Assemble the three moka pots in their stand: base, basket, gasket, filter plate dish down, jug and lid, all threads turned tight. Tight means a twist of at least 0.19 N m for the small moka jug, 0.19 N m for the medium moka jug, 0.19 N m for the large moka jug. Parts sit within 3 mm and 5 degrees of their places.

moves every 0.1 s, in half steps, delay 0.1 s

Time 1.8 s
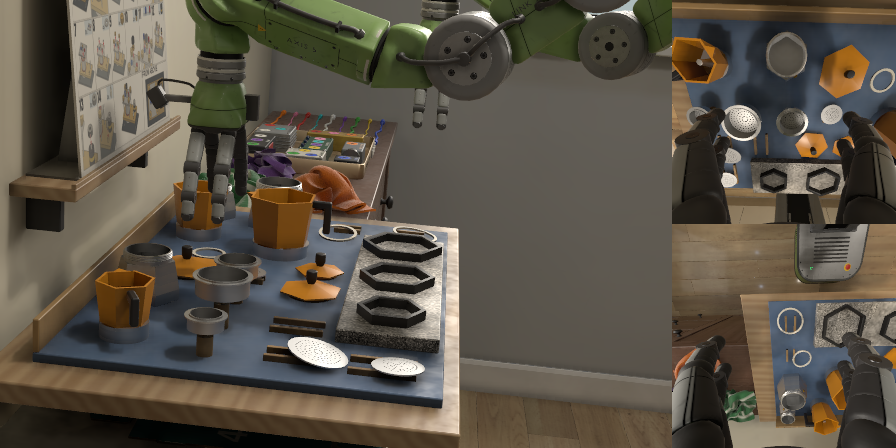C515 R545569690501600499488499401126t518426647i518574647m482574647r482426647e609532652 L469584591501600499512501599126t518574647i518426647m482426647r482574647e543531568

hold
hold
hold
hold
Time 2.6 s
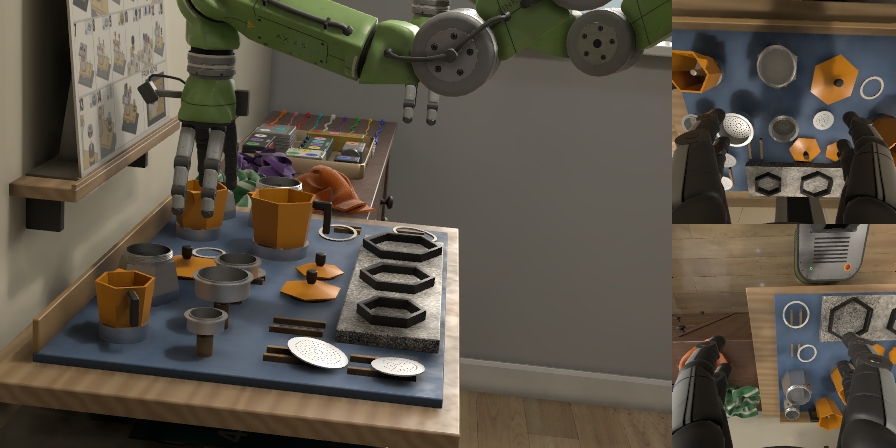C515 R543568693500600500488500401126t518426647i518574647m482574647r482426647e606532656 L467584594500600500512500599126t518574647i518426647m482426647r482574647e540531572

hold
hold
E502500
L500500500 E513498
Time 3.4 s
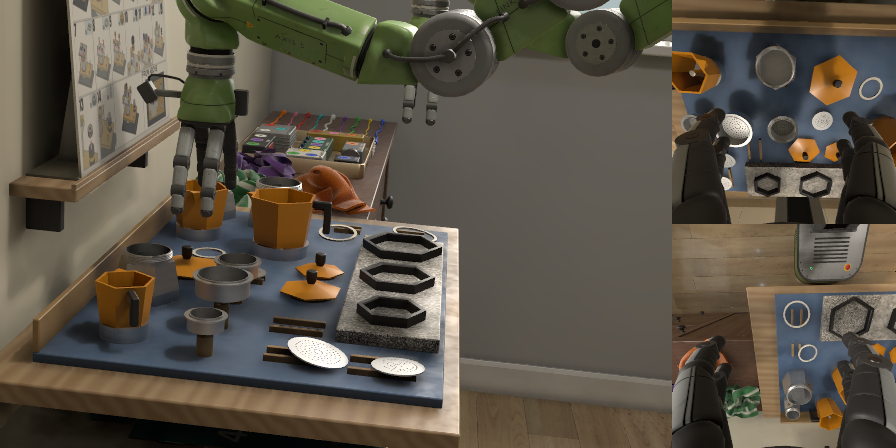C515 R543568693500600500488500401126t518426647i518574647m482574647r482426647e606532656 L467584594500600500512500599126t518574647i518426647m482426647r482574647e541531572

hold
hold
hold
hold
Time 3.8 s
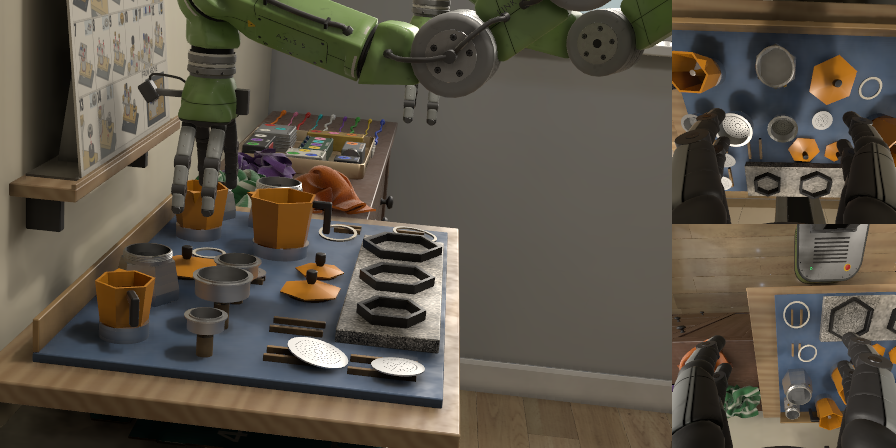C515 R544568693500600500488500401126t518426647i518574647m482574647r482426647e606532656 L467583594500600500512500599126t518574647i518426647m482426647r482574647e541531572

hold
R485488512 L496492498500470502500t500497500i500503500m500503500r500497500
R469474524 L490488497500440502500t500492500i500509500m500509500r500491500
R446460539 L483484496500418502500t500488500i500512500m500512500r500488500
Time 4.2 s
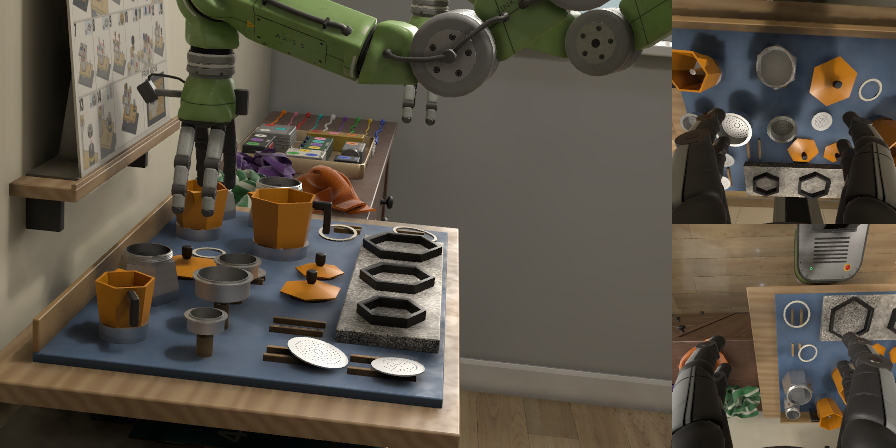C515 R543567694500600500488500401126t518426647i518574647m482574647r482426647e605532657 L467583594500600500505500600126t518573647i518427647m482427647r482573647e540531572

R435454546 L481484496502410504500t500490500i500511500m500511500r500489500
R437454546 L481484496502406504500t500492500i500511500m500511500r500489500
R448460538 L479482496502404504500t500494500i500511500m500511500r500489500
R463470527 L481480496502404504500t500495500i500511500m500511500r500489500
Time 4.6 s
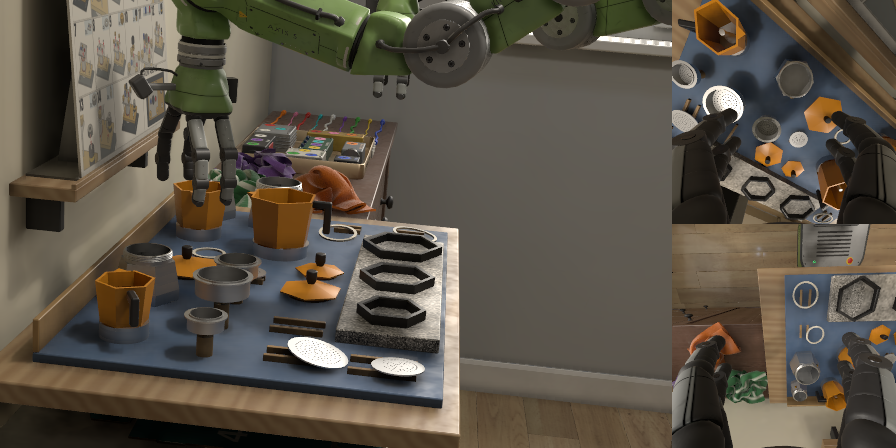C515 R530559703501600500488500401126t518426647i518574647m482574647r482426647e591523665 L463580593498600500445499584103t518560647i518441647m482441647r482559647e538528572

R478478517 L483480494504404504500t500494500i500511500m500511500r500489500
R491488507 L485480494504406504500t500493500i500511500m500511500r500489500
L485484496504414504500t500492500i500504500m500504500r500496500
L490488497504432502500t500491500i500505500m500505500r500495500
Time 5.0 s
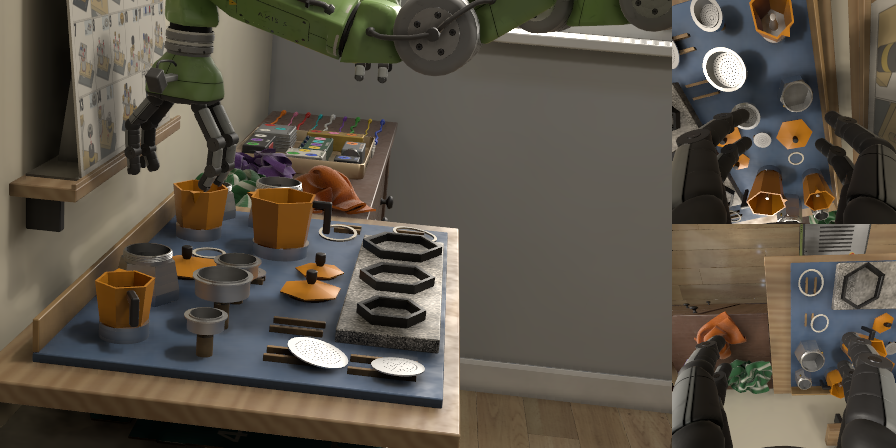C515 R524554707500600500488500401126t518426647i518574647m482574647r482426647e585519669 L458577593495600500405495530081t518552647i518455647m482455647r482545647e535525572

L492490497504454502500t500491500
L498494496502476500500t500495499i500514498m500514498r500486498
Lt500502500i500501500m500501500r500499500
L502498498500498500500t500499500
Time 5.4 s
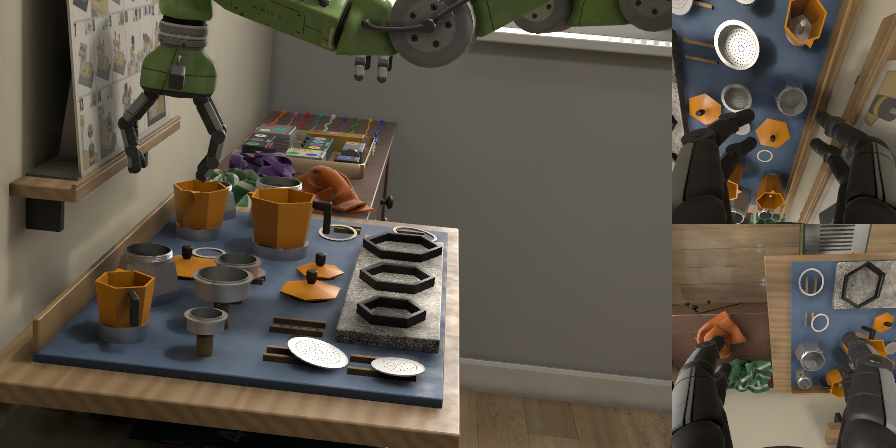C515 R524554707500600500488500401126t518426647i518574647m482574647r482426647e585520669 L456575593494600501400494494064t518542647i518461647m482461647r482539647e534523572

hold
hold
hold
hold
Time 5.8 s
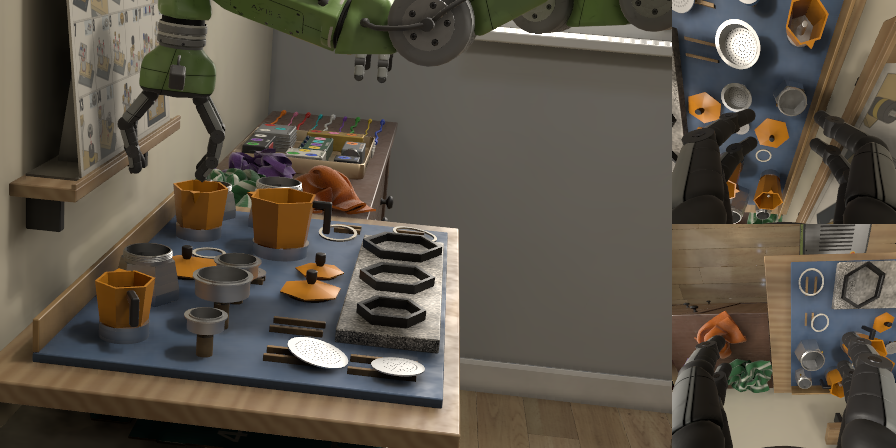C515 R524554707500600500488500401126t518426647i518574647m482574647r482426647e585520669 L456575593494600501400495493065t518541647i518460647m482460647r482540647e533523572

R504498498 L504498498
L506496497
hold
hold
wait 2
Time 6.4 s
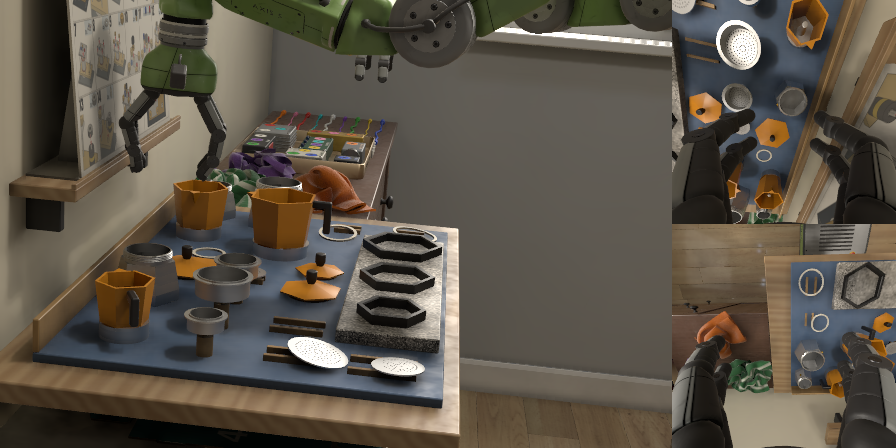C515 R524554707500600500488500401126t518426647i518574647m482574647r482426647e586520669 L456575592494600501400494493065t518541647i518460647m482460647r482540647e534523572

R502508498e498506500 L502508498e498506500
R502522498e498522500 L502524498e498522500
R504540498e498540500 L504540498e498538500
R502550498e498552500 L502550500e498544500
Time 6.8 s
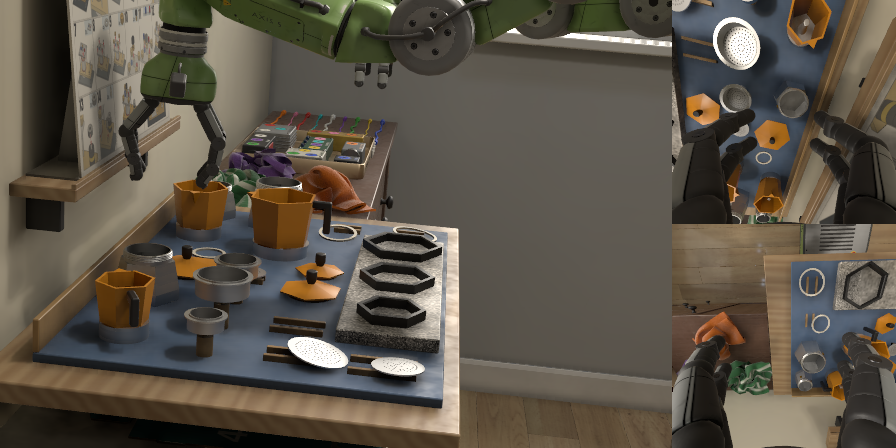C515 R524558707500600500488500401126t518426647i518574647m482574647r482426647e586522669 L456578592494600501400494493065t518541647i518460647m482460647r482540647e534525572

R502558498e498558500 L502556500e500546500
R502550498e498552500 L502552498e500546500
R502544498e498548500 L504546498e500546500
R502542500e496546502 L504540498e498542500
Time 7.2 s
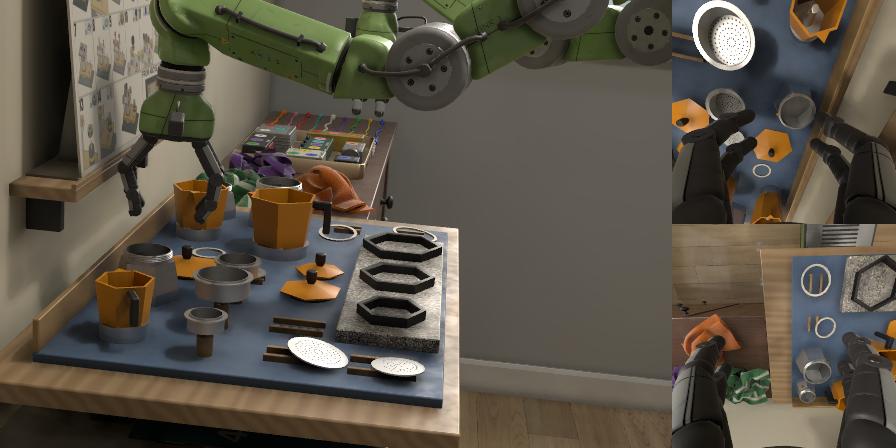C515 R524569707500600500488500401126t518426647i518574647m482574647r482426647e586533669 L456590592494600501400495493065t518541647i518460647m482460647r482540647e534536572

R502538500e496540502 L504538498e498540500
R504524498e496528502 L502524498e496534500
R504508498
hold
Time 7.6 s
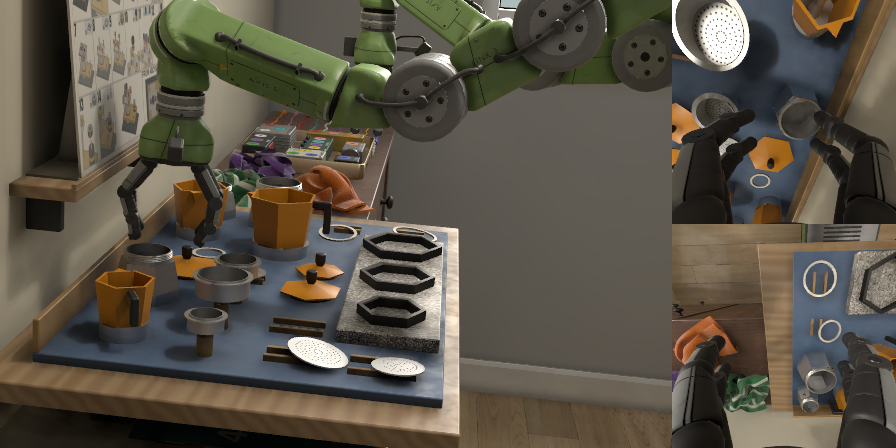C515 R524576707500600500488500401126t518426647i518574647m482574647r482426647e586541669 L456597592494600501400494493065t518541647i518460647m482460647r482540647e534545572

hold
hold
hold
L502500498500484502500
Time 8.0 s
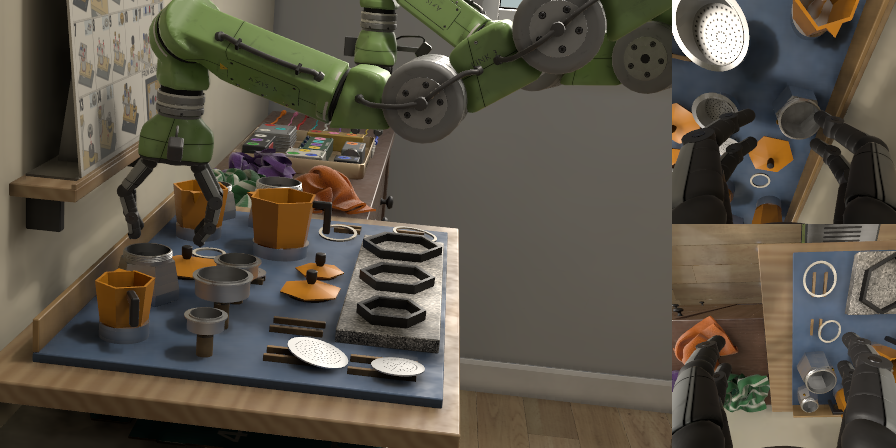C515 R524576707500600500488500401126t518426647i518574647m482574647r482426647e586541669 L456596592494600501400494493065t518541647i518460647m482460647r482540647e534545572

L500498498502466502500
L500498496504446502500
L498496496504430502500
L495498495506426501500
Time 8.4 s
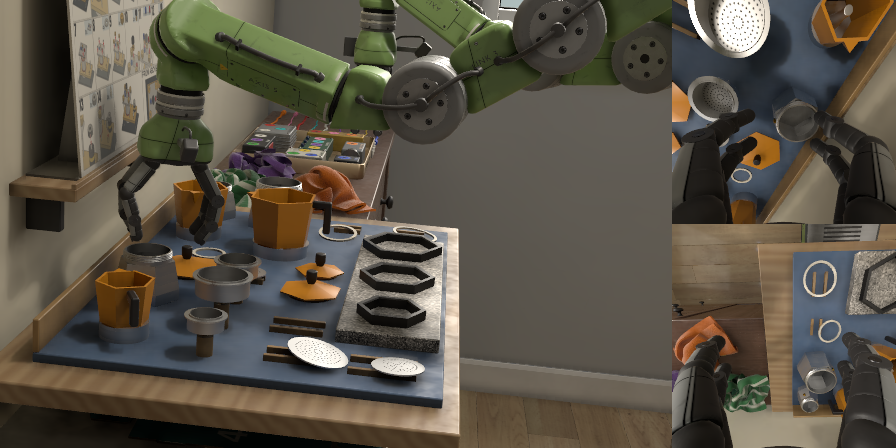C515 R524576707500600500488500401126t518426647i518574647m482574647r482426647e586541669 L455596592493600501406494465065t518541647i518460647m482460647r482540647e534545572

L493498495506428503500
L491502495504438502500
L490504497504450502500
L486504500502472502500
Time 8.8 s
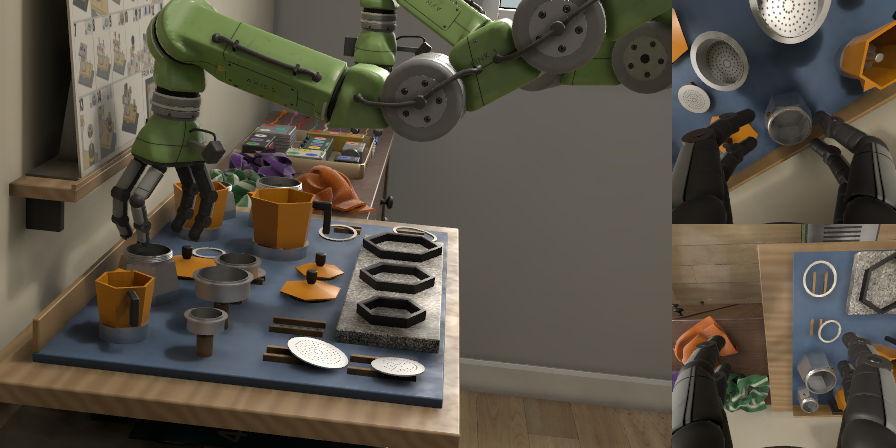C515 R524576707500600500488500401126t518426647i518574647m482574647r482426647e586541669 L453597592492600501433495426065t518541647i518460647m482460647r482540647e533545572

L488506499502488502500
L492504501
L498502498500500500500
L500498498
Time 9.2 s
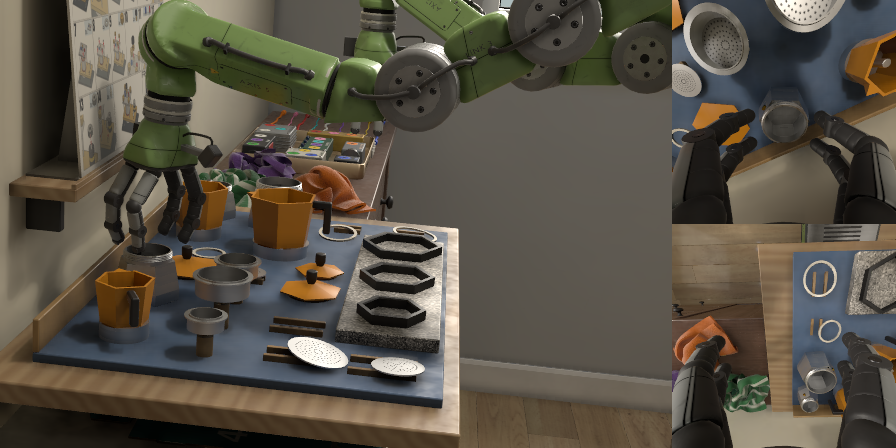C515 R524576707500600500488500401126t518426647i518574647m482574647r482426647e586541669 L451598592491600501441496420065t518541647i518460647m482460647r482540647e531542572

hold
hold
L502508500
L500518500
L500522498
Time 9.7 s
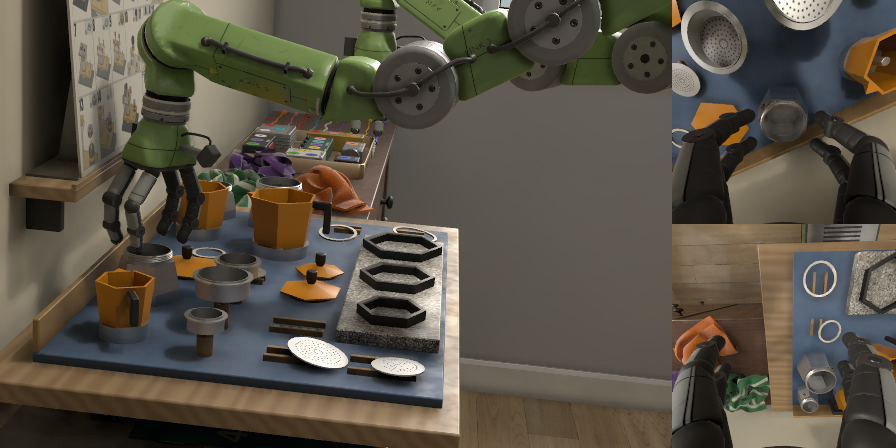C515 R524576707500600500488500401126t518426647i518574647m482574647r482426647e586541669 L450599592491600501440495420065t518541647i518460647m482460647r482540647e531541572

L498520498
L500516498
L502512498
hold
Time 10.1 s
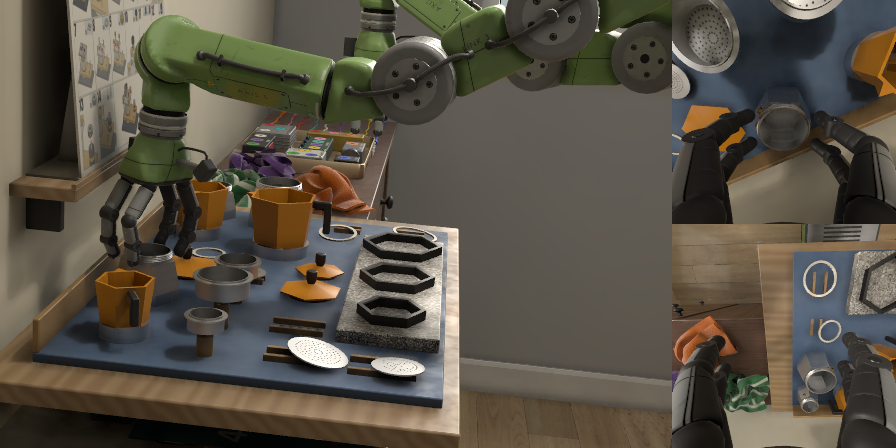C515 R524576707500600500488500401126t518426647i518574647m482574647r482426647e586541669 L449603592492600501440495420065t518541647i518460647m482460647r482540647e530540572

L502500498
hold
hold
Lt500497500i500503500m500503500r500497500
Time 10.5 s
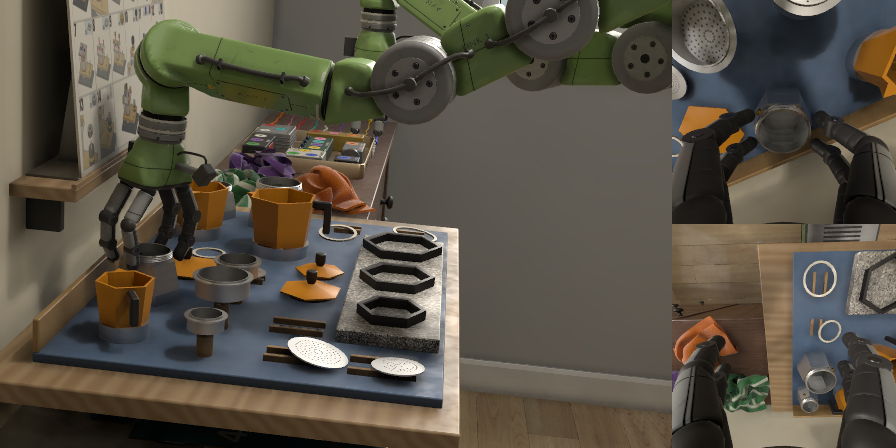C515 R524576707500600500488500401126t518426647i518574647m482574647r482426647e586541669 L449604592491600501440495420065t518541647i518460647m482460647r482540647e530540572

Lt500495500i500505500m500505500r500495500
Lt500495500
Lt500495500i500505500m500505500r500495500
Lt500495500i500505500m500505500r500495500
Lt500495500i500505500m500505500r500495500
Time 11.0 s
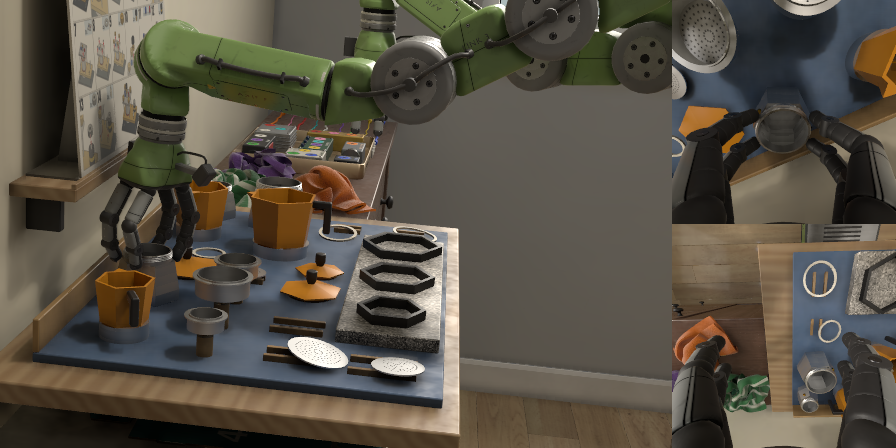C515 R524576707500600500488500401126t518426647i518574647m482574647r482426647e586541669 L449604592491600501440495420054t518535647i518465647m482465647r482535647e530540572

Lt500495500i500500499m500505500r500495500
Lt500500499m500501500r500495500
Lt500498499i500503499m500503499r500498499
Lt500495499i500510499m500509498r500493498
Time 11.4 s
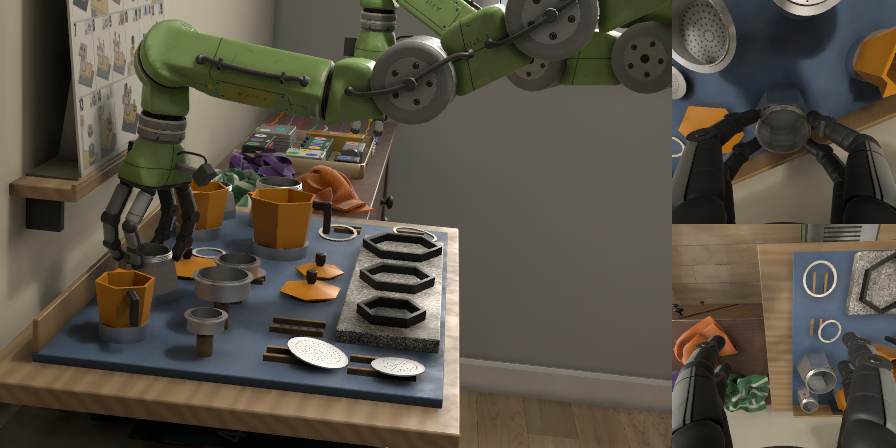C515 R524576707500600500488500401126t518426647i518574647m482574647r482426647e586541669 L449604592491600501440495420052t518533647i518465646m482467647r482531647e530540572

Lt500490498i500515498m500514497r500489497
Lt500489498i500515497m500515496r500486497
Lm500514497
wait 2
L506476499
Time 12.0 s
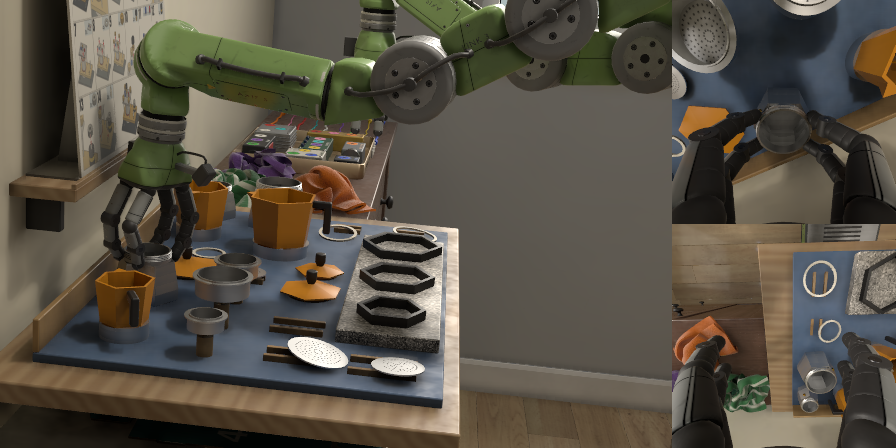C515 R524576707500600500488500401126t518426647i518574647m482574647r482426647e586541669 L449604592491600501440495420048t519532646i518468646m482469646r482530646e530540572

L508452501
L523424507
L546410513500502500500
L575420523
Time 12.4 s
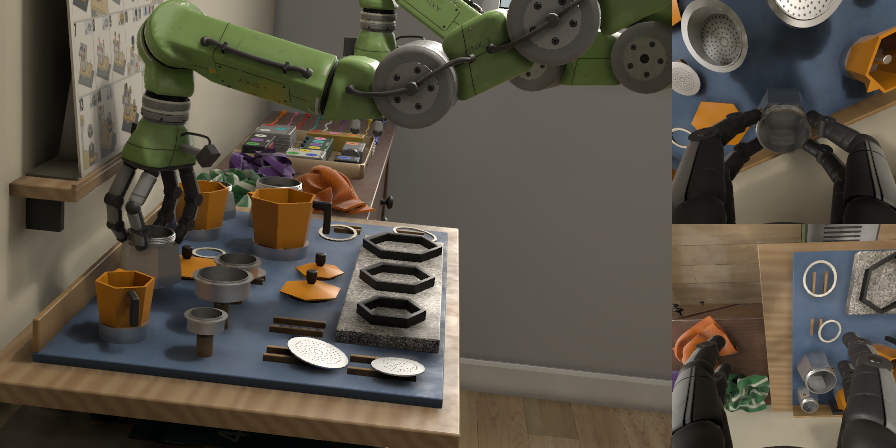C515 R524576707500600500488500401126t518426647i518574647m482574647r482426647e586541669 L451596593491600501440495420048t519532646i518468646m482469646r482530646e531542572

L593442533
L582468529
L559484519
L544494513
